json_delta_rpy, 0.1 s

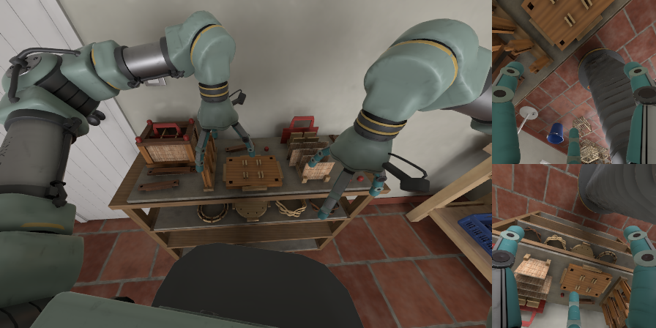R 348 -161 269, 0 0 -100, 0 100 0, 142, tips 0 -82 147, 71 41 147, -71 41 147. L 436 121 269, 0 0 -100, 0 -100 0, 142, tips 0 82 147, 71 -41 147, -71 -41 147. Base. Camera 102 10 569, 69 9 -72, 13 -99 0

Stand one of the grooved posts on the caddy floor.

{"base": {"forward": 21.1, "left": -7.3, "turn_left": 1.4}}
